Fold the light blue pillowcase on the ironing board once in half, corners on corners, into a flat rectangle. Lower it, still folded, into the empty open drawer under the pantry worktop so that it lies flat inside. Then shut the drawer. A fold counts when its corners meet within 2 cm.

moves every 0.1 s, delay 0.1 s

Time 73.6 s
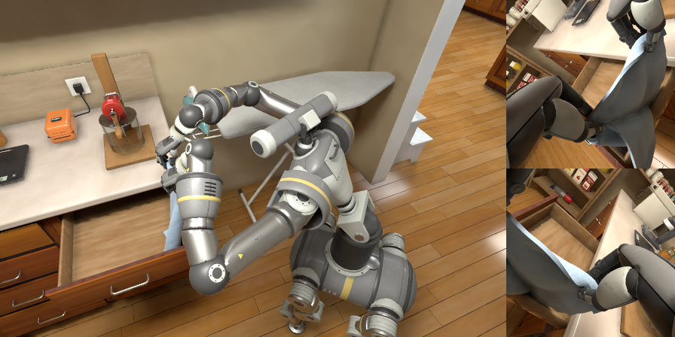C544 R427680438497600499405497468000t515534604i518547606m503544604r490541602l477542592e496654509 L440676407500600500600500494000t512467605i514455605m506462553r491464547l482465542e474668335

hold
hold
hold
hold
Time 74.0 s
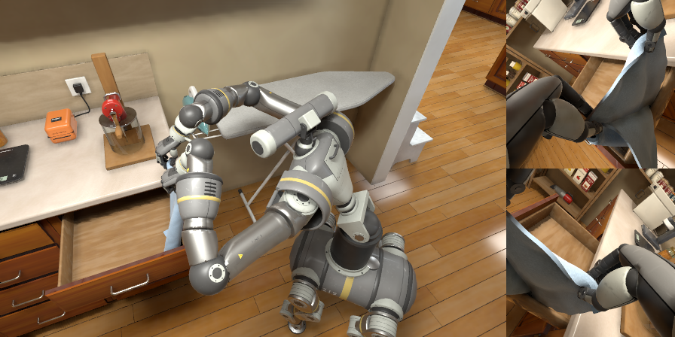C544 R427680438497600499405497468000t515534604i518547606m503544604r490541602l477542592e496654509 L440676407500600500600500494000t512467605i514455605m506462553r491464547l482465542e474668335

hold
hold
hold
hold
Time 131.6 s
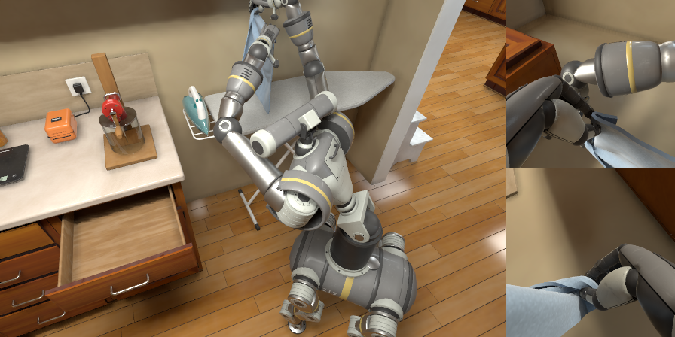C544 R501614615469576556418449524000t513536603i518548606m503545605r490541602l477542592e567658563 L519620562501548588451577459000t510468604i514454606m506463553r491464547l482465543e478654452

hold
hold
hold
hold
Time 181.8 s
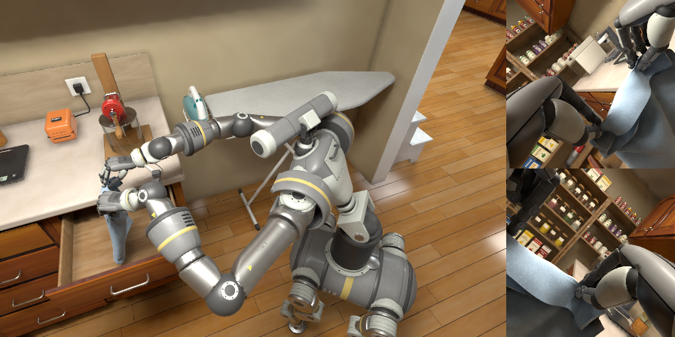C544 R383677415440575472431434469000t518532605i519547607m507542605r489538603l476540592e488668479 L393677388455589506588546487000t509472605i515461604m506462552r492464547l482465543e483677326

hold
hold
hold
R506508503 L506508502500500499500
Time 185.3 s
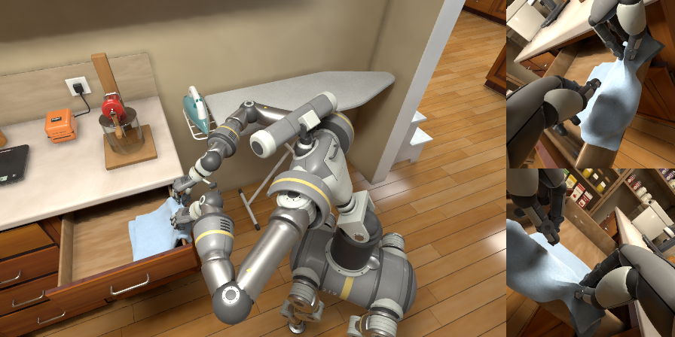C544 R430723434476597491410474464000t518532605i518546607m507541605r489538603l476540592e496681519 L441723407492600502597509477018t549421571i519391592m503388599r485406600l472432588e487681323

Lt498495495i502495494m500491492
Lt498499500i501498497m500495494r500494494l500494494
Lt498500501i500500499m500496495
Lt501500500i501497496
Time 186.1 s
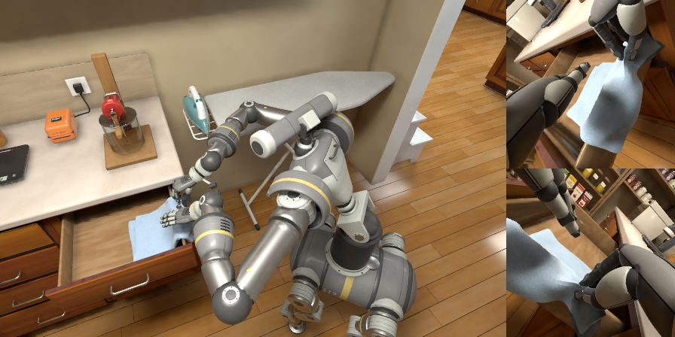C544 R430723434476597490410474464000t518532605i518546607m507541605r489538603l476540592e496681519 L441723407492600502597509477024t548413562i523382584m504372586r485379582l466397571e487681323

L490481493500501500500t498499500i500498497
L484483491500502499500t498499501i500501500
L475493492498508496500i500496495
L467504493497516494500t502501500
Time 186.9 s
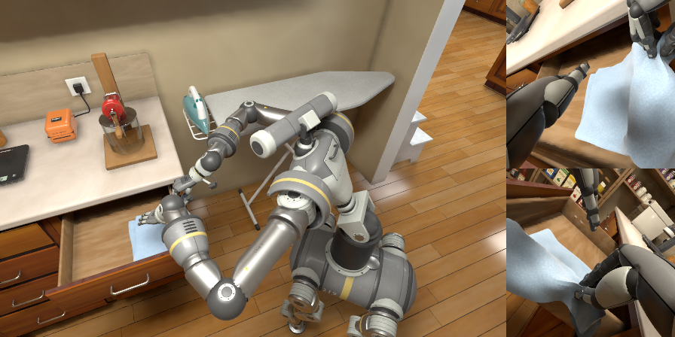C544 R430723434476597491410474464000t518532605i518546607m507541605r489538603l476540592e496681519 L421720402505600496585494447024t547413562i522382584m504372586r485379582l466397571e483681325

L470517510494521493500t499500500i500498497
L469520514493521493500e467507533
L471523517493520494500
L473523519493519496500
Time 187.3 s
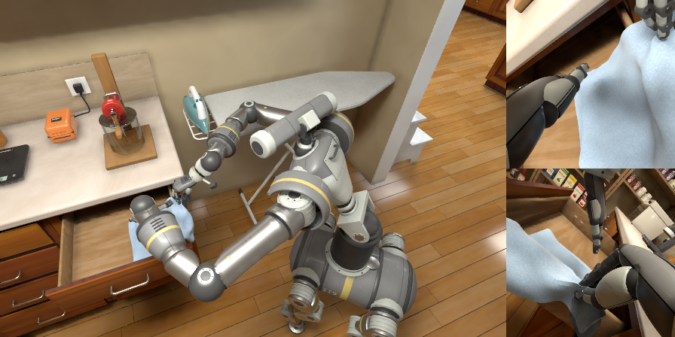C544 R430723434476597491410474464000t518532605i518546607m507541605r489538603l476540592e496681519 L407728407514598484562479424023t546413562i522382585m504372586r485379582l466397571e470685337

L479520517493516497500
L485516514495511497500
L492509508497506499500
L497503503
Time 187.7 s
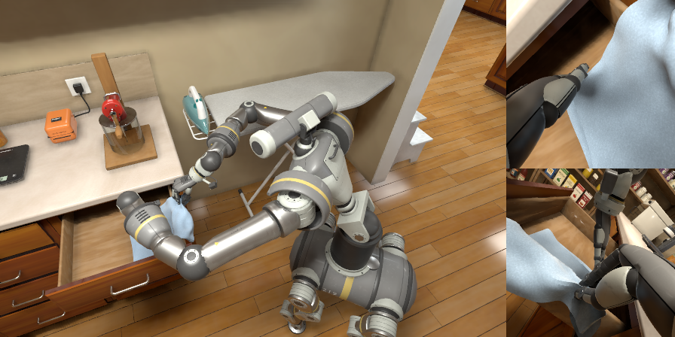C544 R430723434476597491410474464000t518532605i518546607m507541605r489538603l476540592e496681519 L399736414515595473543469415023t546413562i522382585m504372586r485379582l466397571e460689352

hold
L500500500500500500500i500501500
R500501500 Li501498497
hold
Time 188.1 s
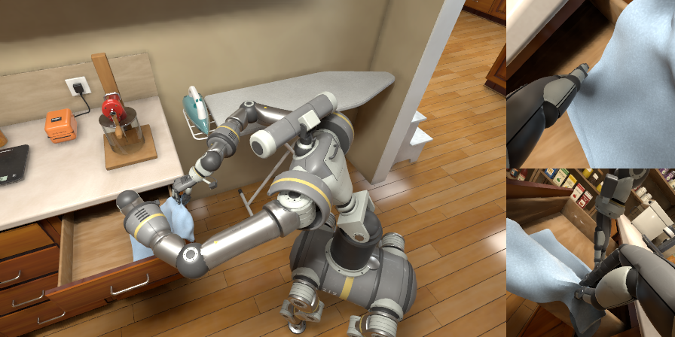C544 R430723434476597490410474464000t518532605i518546607m507541605r489538603l476540592e496681519 L399736414514595472543469415023t546413562i522383586m504372586r485379582l466397571e459689354

hold
L494502506494500497500i500497496
L489504511488500494500
L489509513487500494500
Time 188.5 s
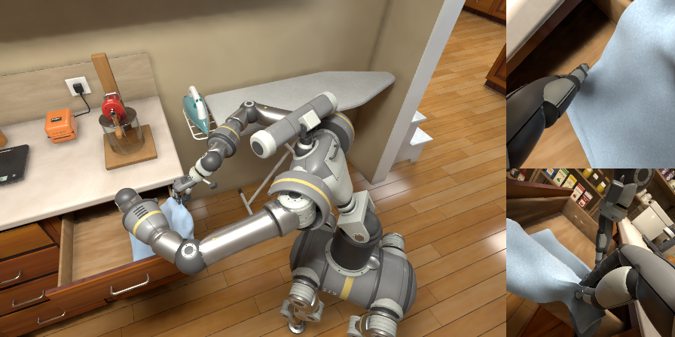C544 R430723434476597491410474464000t518532605i518546607m507541605r489538603l476540592e496681519 L397737415517593466541462417023t547413562i522382585m504372586r485379582l466397571e457689357

R500500500 L492514508490500495500
L496514504495501497500
L499512501
L499507499
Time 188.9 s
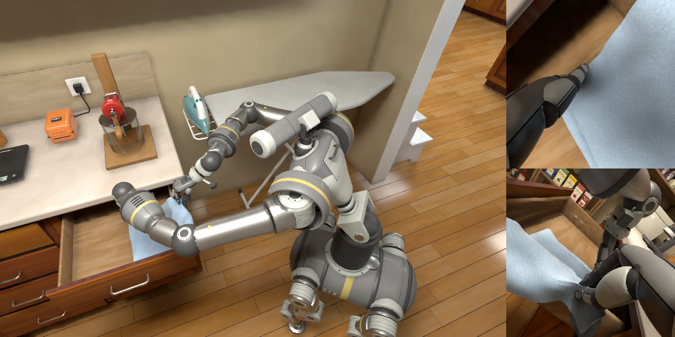C544 R430723434476597491410474464000t518532605i518546607m507541605r489538603l476540592e496681519 L394742418523587456538450422023t547413562i522382585m504372586r485379582l466397571e452690370

R499500499 L498504497m500499500
R497501499 L495504496
R496501499 L494503494
R496500499 L493503493m498501501
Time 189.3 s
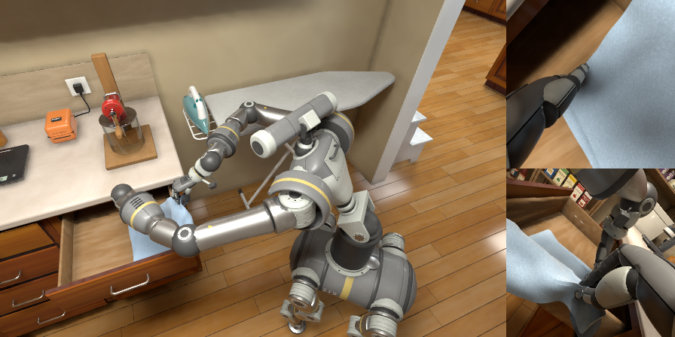C544 R430723434476597491410474464000t518532605i518546607m507541605r489538603l476540592e496681518 L393743417522587456538451421025t547413562i522382585m506369584r485379582l466397571e452690371

R496499498 L492502492i500501500m497501501
R496499498 L493502492i500498497
R496500499 L494502493m496501501
L495502494498499500500m496501500
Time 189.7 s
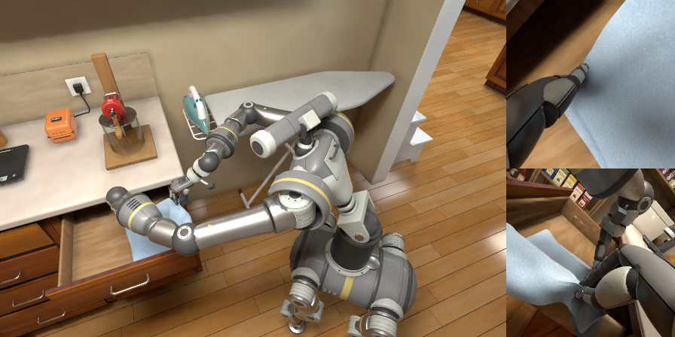C544 R428723433476597491410474464000t518532605i518546607m507541605r489538603l476540592e495681517 L390743414522587457538451421024t547413562i522383586m506370584r485379582l466397571e452690372

R498501500 L497501496m496501500
L498494497m496501499
L500487497499499499500m496500499
R500499500 L506484497500494501500m498500498e503490487
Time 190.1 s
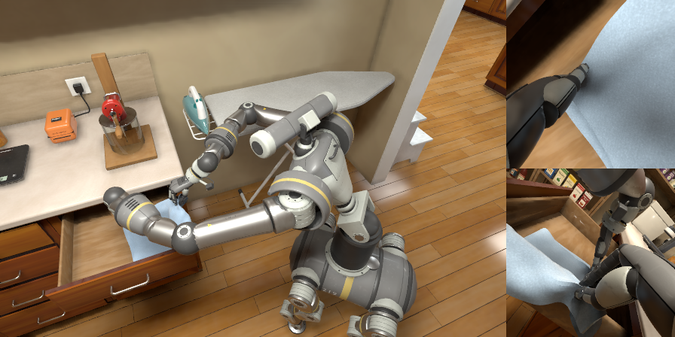C544 R427724433476597490410474464000t518532605i518546607m507541605r489538603l476540592e495682517 L389740413522587456539451422023t547413562i522382585m501372587r485379582l466397571e452689372

L513485495502489503500m501498498
L517491493504484504500m503498498
L519497493505480504500
R500501500 L520499493505478504500m502498497
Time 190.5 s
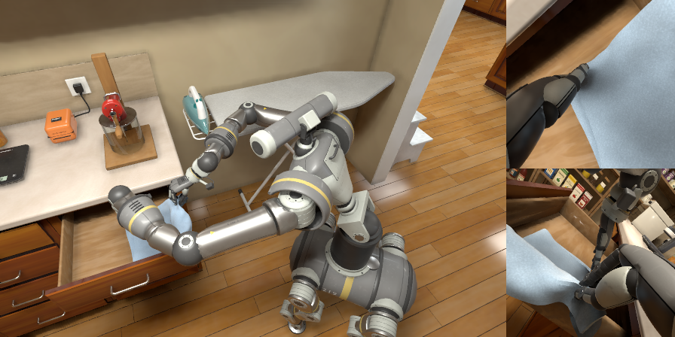C544 R427723433476597490410474464000t518532605i518546607m507541605r489538603l476540592e495681517 L395736411525590464555456429024t546413562i522382585m503371586r485379582l466397571e455687362

L520498493504478505500i500501500
L520498494505479505500i501498497
L520500494505479505500m500499498
L519501494505479505500m500499498
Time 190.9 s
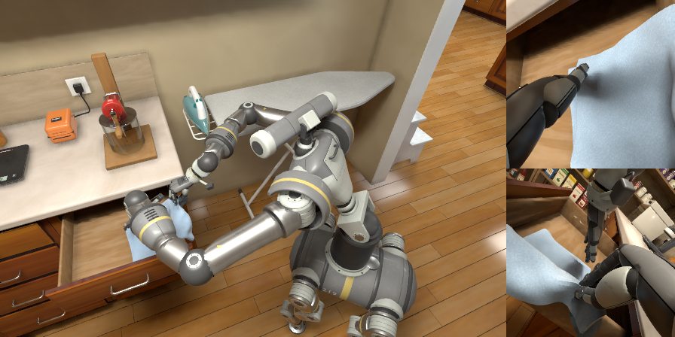C544 R428723433476597490410474464000t518532605i518546607m507541605r489538603l476540592e495681517 L405735408527594482581467452023t546413562i522383585m504372587r485379582l466397571e464687346

L518500495504481504500i500497496e514496481
L511500497503489502500e508495489
hold
L500501500m500498497
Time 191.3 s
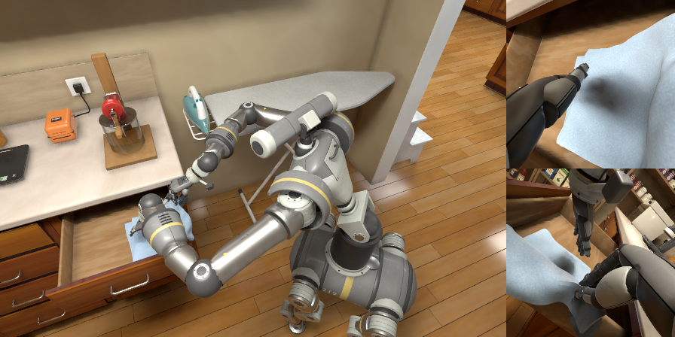C544 R428723433476597490410474464000t518532605i518546607m507541605r489538603l476540592e495681517 L410735407526596491590473466023t546413562i522382585m504373588r485379582l466397571e468686340

hold
hold
hold
L501508501500495502500
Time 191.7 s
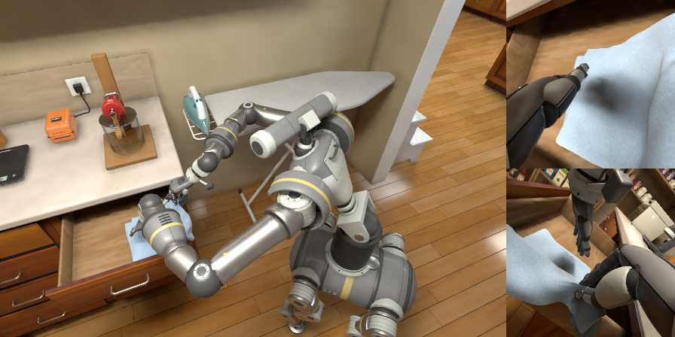C544 R428723433476597491410474464000t518532605i518546607m507541605r489538603l476540592e495681517 L410735407526596491590473466023t546413562i522382585m504373589r485379582l466397571e468686340

L503516503501491505500
L503522503501492505500
L502525502501494504500
L501523501i500501500
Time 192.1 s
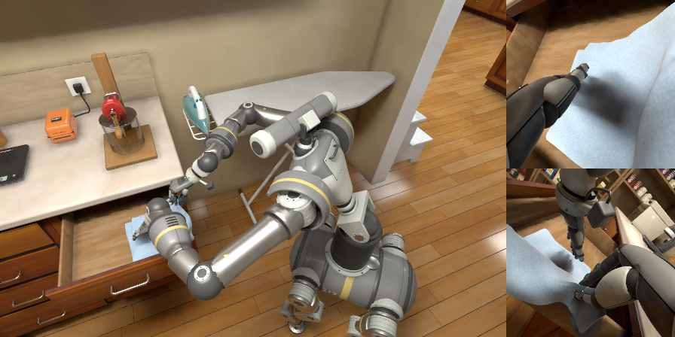C544 R428723433476597490410474464000t518532605i518546607m507541605r489538603l476540592e495681517 L411743408521598494594478475023t547413562i522382585m504373589r485379582l466397571e469688339

R498500499500501500500 L499518500500499501500i500498497
R490501496501502498500 L491512497500498503500
R482503492502503495500 L483508494501497504500
R476507489502503493500 L475507491501496504500m499498497
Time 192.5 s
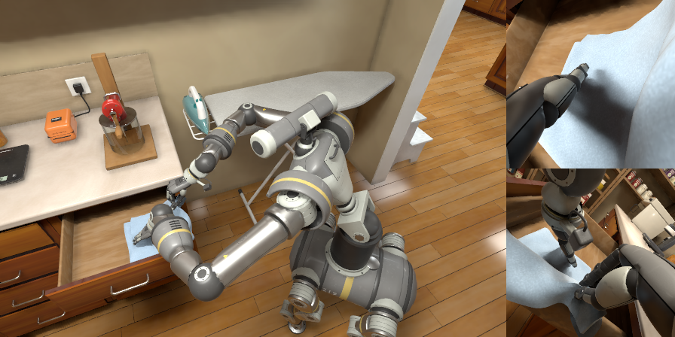C544 R425723432478597492409477466000t518532605i518546607m507541605r489538603l476540592e494681515 L408749408516599496596483479023t547413562i522382585m505372587r485379582l466397571e469691340

R474511489503502493500e491510470 L472506490501495505500i501497496m498498497
R476516491503500493500e492514469 L471506490501494504500i501497495m498498497
R478520491502500492500 L471505490500494503500m498498496
R480522492502500494500 L473504491500495502500i500498497m498498496
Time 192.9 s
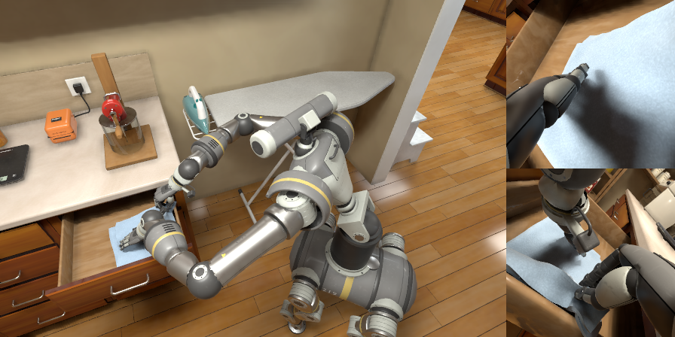C544 R414729428489599496406489467000t518532605i518546607m506541605r489538603l476540592e490684502 L396751404509600499599491486024t547413562i522381584m504371586r485379582l466397571e467692342

R482523493502500496500 L476503492500496501500i500501500m498498496
R485522495501500497500 L479502493500496501500m498498495
R487522495501500498500 L482502494500497501500i500500499m498497494
R488520495501500499500 L485502494500498500500i501496494m498497493
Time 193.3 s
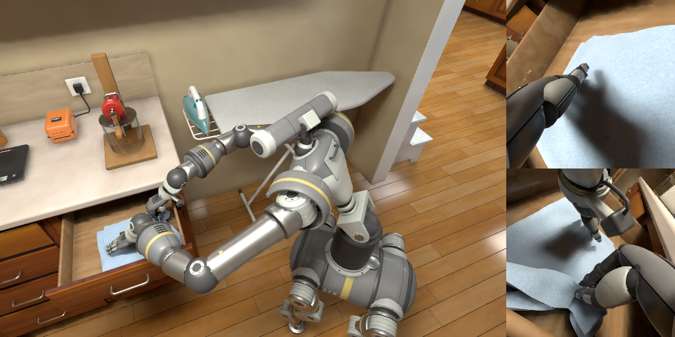C544 R407739425496600498406496467000t518531605i518546607m506541605r489538603l476540592e488689489 L386752401506600499599494491024t547413562i522383586m503370585r485378582l466397571e465694346

R489518496501500499500 L487502494500498500500i501495493m499496492
R491515497 L490501496i501495492m500497493
R493513497500501499500 L493499497i500498496m501500500
R496508498 L496491499i500498495m501506509e499493500
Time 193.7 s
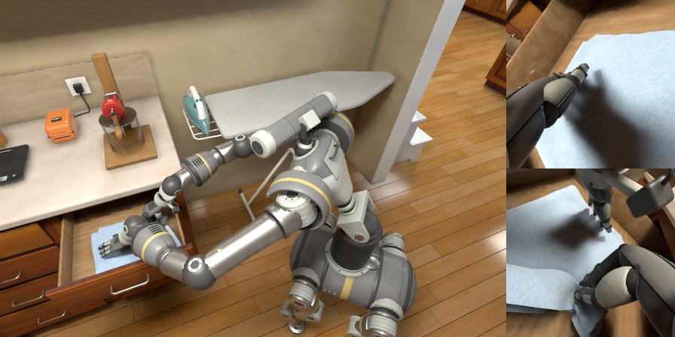C544 R403746423497600499406497467000t518531605i518546607m506541605r489538603l476540592e489694479 L381752399505600499600495493027t547413562i523380582m502366577r485378582l466397571e463695348

R499506499500500500500 L500483500i500499498m501505509
Rt500533482 L502477500499502499500i500500499
L502476497499506496500
L500478493499513492500
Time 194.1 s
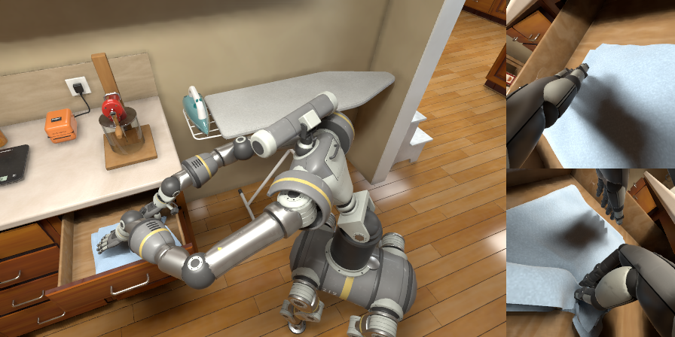C544 R402747423497600499406497467000t518531605i518545606m506541605r489538602l476540592e489694476 L381744398507600498599493491025t547413562i523379580m503371585r485378582l466397571e463691348

L499483492499518490500i500500501
L499491495499513494500
L499497499
L499500500500500499500
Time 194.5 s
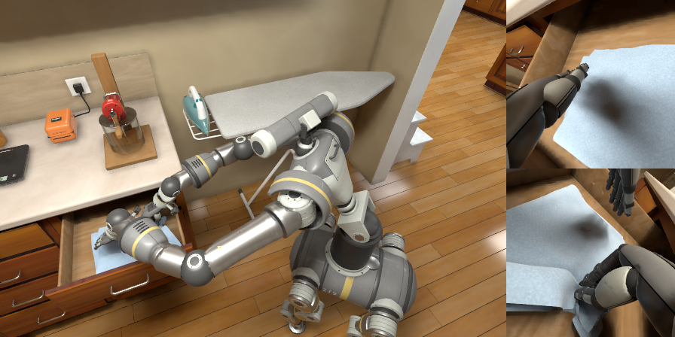C544 R402747423497600499406497467000t518531605i518545606m506541605r489538602l476540592e489694476 L382738396516599495595483472025t547413562i523379581m503371586r485378582l466397571e462689348

hold
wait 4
L499502499
hold
hold
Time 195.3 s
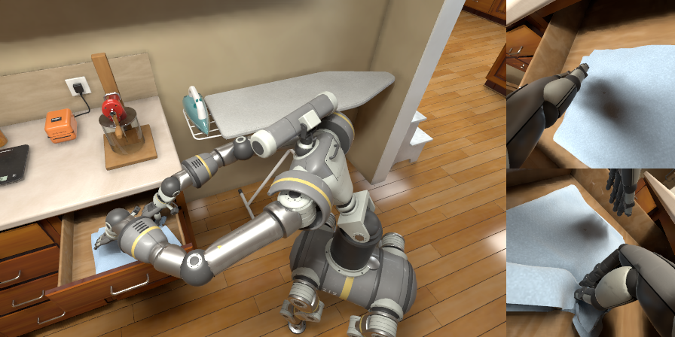C544 R402747423497600499406497467000t518531605i518545606m506541605r489538602l476540592e489694476 L382738396517598495595482473025t547413562i523379581m503371586r485378582l466397571e462689348

hold
R500503501500501501500 L501502493
R501500501499502503500 L504503486500499501500
R501498501499502504500 L506506480
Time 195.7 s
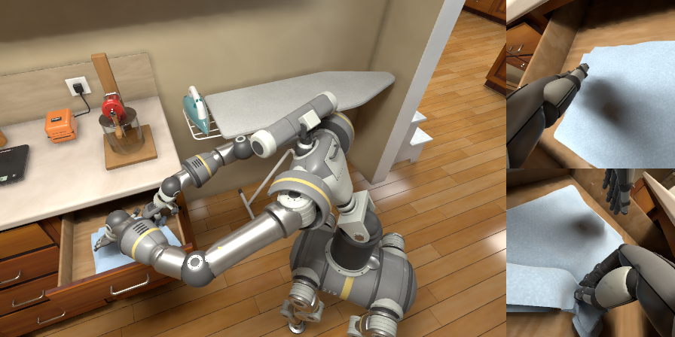C544 R402746423496600499406496467000t518531605i518545606m506541605r489538602l476540592e489694477 L382738393517598495595483473025t547413562i523379581m503371586r485378582l466397571e463689348

R502496501498502505500 L507509477500499501500
R502495501498502505500 L507517479501498501500
R502495501499502504500 L505523484
R502494501499501504500 L503524492
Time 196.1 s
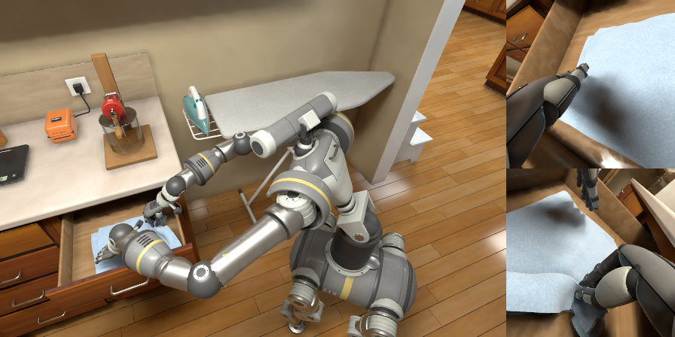C544 R403744423489599497405489470000t518531605i518546606m506541605r489538602l476540592e489694483 L385744384515599496596485475025t547413562i523379581m503371586r485378582l466397571e468689341

R502494501498501504500 L500519497e500502501
Re501504506 L498511499
R501500500 L496504498
L493503497m500501501
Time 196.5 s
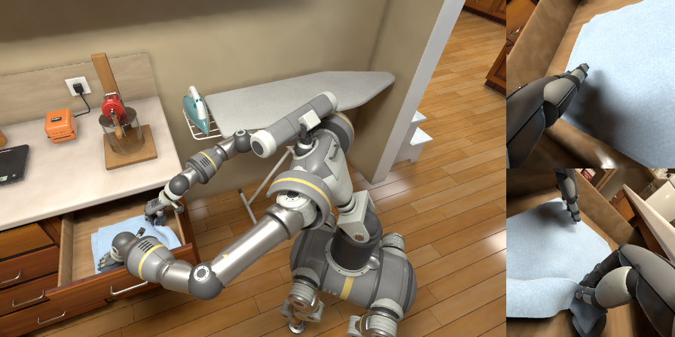C544 R404742423485599495405484472000t518532605i518546607m506541605r489538602l476540592e489694487 L385750383514599496596485475026t547413562i523379581m504370585r485378582l466397571e468691340

L491502497
R500503500500500501500 L491502497m499502502
R500506500 L492502496
R500508500 L494502497m498502502
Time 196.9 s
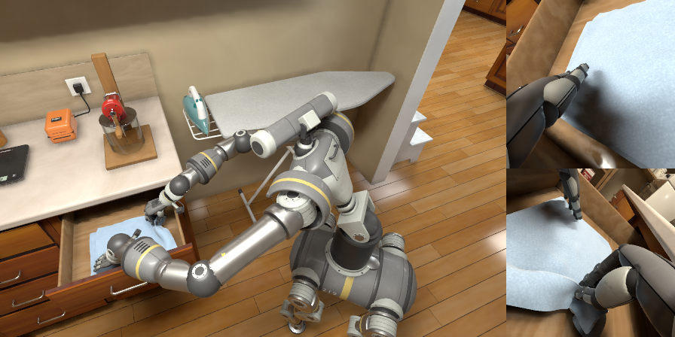C544 R404743424484599495406483472000t518532605i518546607m506541605r489538603l476540592e489695487 L381750381514599496596485475026t547413562i523379581m505370584r485378582l466397571e466692343

R500507500500500501500 L496501498
R500507500 L498494499m498503502
R500507500499501501500 L501487500m498502502
R500507500 L502482503
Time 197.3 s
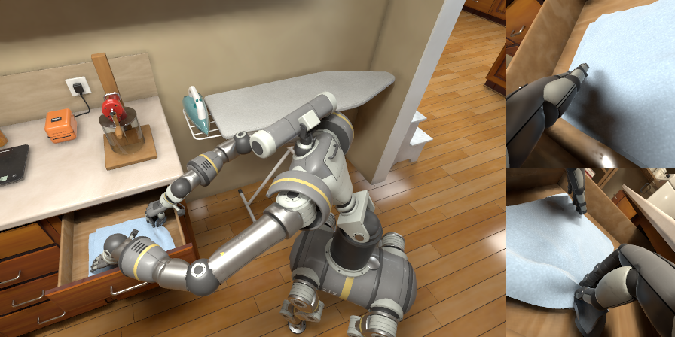C544 R403746424483598495406482472000t518532605i518546607m507541605r489538603l476540592e489697487 L380748381515599496596485475024t547413562i523379581m503372586r485378582l466397571e466691343

R501507500500500501500 L501481507
L500484514m501499499
R500505500 L500488521499501499500
L499491526499502499500
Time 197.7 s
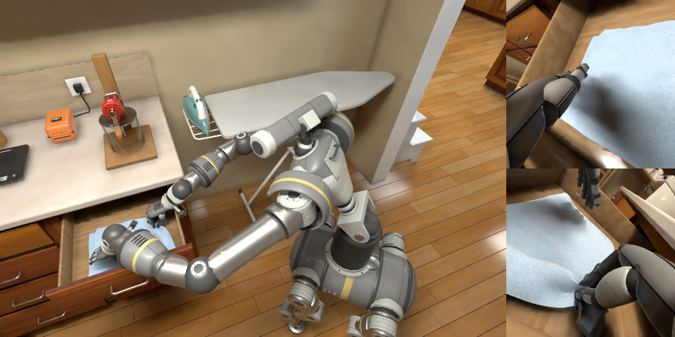C544 R404747423481598495406480472000t518532605i518546607m507541605r489538603l476540592e490698488 L380740385515599496596484475025t547413562i523379581m503372586r485378582l466397571e466689343

L498495526500502499500
L498498523e492497512
L498499518500501499500
L499499510
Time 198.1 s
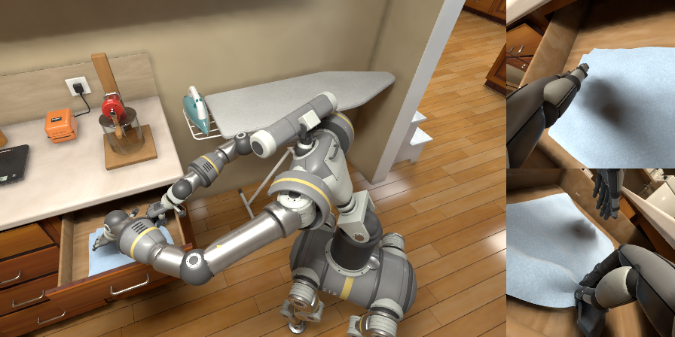C544 R404747423481598495406480472000t518532605i518546607m507541605r489538603l476540592e490698487 L380738397516599495595483472025t547413562i523379581m504372586r485378582l466397571e461688350

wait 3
Rt499532483 L499501500
Rt498521490i498488495m497499498r499507501l498506501
Rt496500498i500505499m497513500r499517501l498518501
Rt495483500i500518499m498522501r500525500l500524500
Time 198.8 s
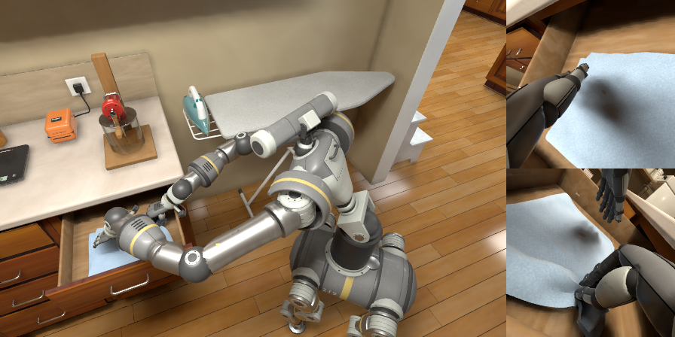C544 R404747423481598494406480472000t518532605i518546607m506541605r489539603l476541592e490698487 L380738398517598495594483472025t547413562i523379581m504372586r485378582l466397571e461688351

Rt495480500i500519498m499520500r501521499
Rt495477500i500519498m499519500
Rt497480499i499512498m499509499r501506499l502506499
Rt498483499i500502500m500503500
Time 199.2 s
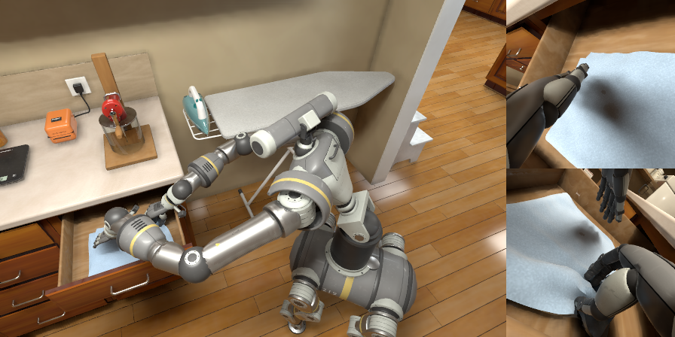C544 R404747423481598495406480472031t513521604i518565605m503563605r489564602l476564592e490698487 L380738398517598495594483472025t547413562i523379581m504372586r485378582l466397571e461688351

Rt499486500i500498501r500501500
Rt500504501i500495501r500497500l500498500
Rt502520498i500490499m500496499
R500503501t503531493i500485498m500493499
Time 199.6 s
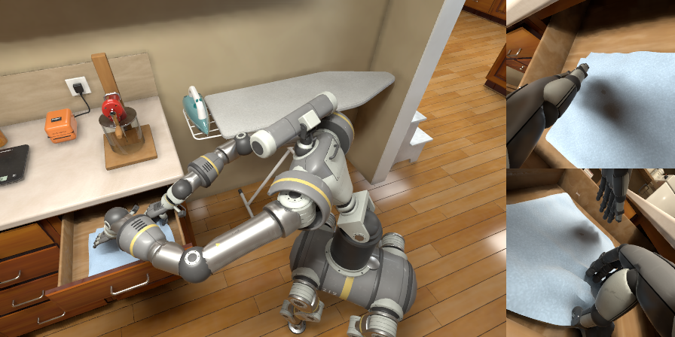C544 R404747423481598495406481472043t512512603i518567605m503566605r489566602l477567592e490698487 L380738398517598495594483472025t547413562i523379581m504372586r485378582l466397571e461688351

Rt504531490i500486497m500493498l500498500
Rt502515496i500492499m500494500r500496500l500495500
Rt500501502i500497500m500495500r500492500l500492500
R500501500t499495503i500498500m500497501
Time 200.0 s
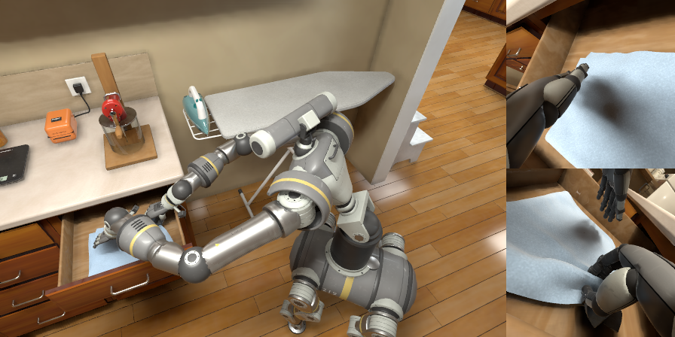C544 R404748424481598495406481472007t514538598i518555604m503560603r490562602l477563592e490698487 L380738398517598495594483472025t547413562i523379581m504372586r485378582l466397571e461688351

R500503500t499494503i500498500r500494500l500494500
R500503500t499494502m500498500r500496500l500496500
Rt500494502i500500501m500499500
R500502500t500494502r500498500
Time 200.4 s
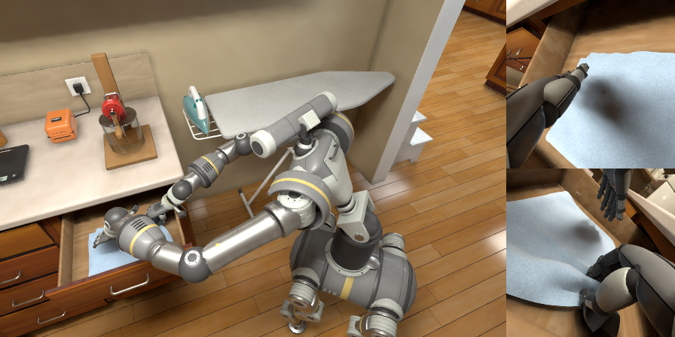C544 R404748424481598495406481472010t513533601i518555604m503557604r490554602l477555592e490698487 L380738398517598495594483472025t547413562i523379581m504372586r485378582l466397571e461688351

Rt500494502i500501500
Ri500501500m500500501r500499500l500499500
Rr500499500
Rt500495502
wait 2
R500503500i500510501m500509500r500508500l501512500
Ri499514502m500512502r501511502
Ri500514501m500514503r501513502l501512500
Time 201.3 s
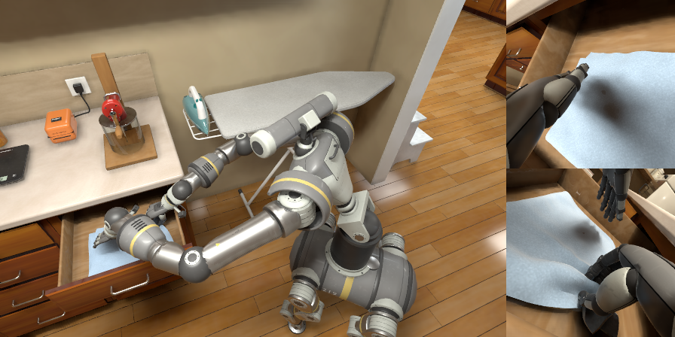C544 R404748424481598495406480472017t513531603i518560606m503560605r489556602l477559592e490699487 L380738398517598495594483472025t547413562i523379581m504372586r485378582l466397571e461688351

Ri500514500m500514502r500513501l501512498
Ri501514499m500514501r500514501l500512498
Ri501514498m500514500r499514500l500512497
Ri501514497m500514499r499514499l498511496
